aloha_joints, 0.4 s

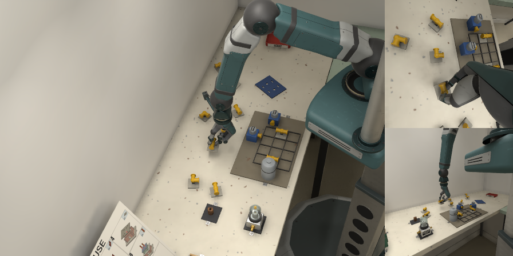R joints -37 60 106 14 155, 440 283 873, 29 53 -80, -38 -70 -60, 5, tips 15 33 125, 16 61 125, 6 44 67. Torso joints 819. Base. Camera -383 1043 2315, 50 -40 -77, -71 -70 -9
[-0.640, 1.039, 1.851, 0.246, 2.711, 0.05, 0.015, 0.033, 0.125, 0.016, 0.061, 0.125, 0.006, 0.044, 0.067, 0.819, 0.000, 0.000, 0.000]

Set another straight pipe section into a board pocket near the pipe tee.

[-0.596, 0.937, 2.243, -0.039, 2.732, 0.00, 0.016, 0.039, 0.123, 0.016, 0.055, 0.124, 0.006, 0.044, 0.064, 0.819, 0.000, 0.000, 0.000]
